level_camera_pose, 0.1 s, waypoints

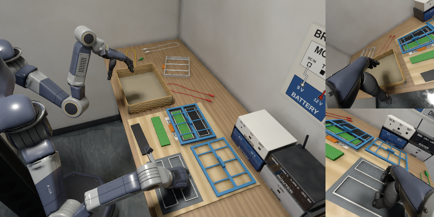R 39 787 432, -10 97 23, 94 2 34, 25, tips 16 19 107, 16 74 108, 6 44 71, -10 40 62, -22 40 55. L -200 558 847, 0 100 0, -83 0 -56, 96, tips 15 12 123, 21 -106 124, 4 -106 125, -13 -107 122, -28 -104 102. Base. Camera 804, 0 68 73, 100 0 0
R510697358490597523594502534025t500500500i500500500m500500500r500500500l500500500 L450639462500600500417500444096t500500500i500500500m500500500r500500500l500500500 B500500500

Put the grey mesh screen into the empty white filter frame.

R510690358490597523594501534025t501500501m500499503r500500504l501500503 L450640462500600500417500444096
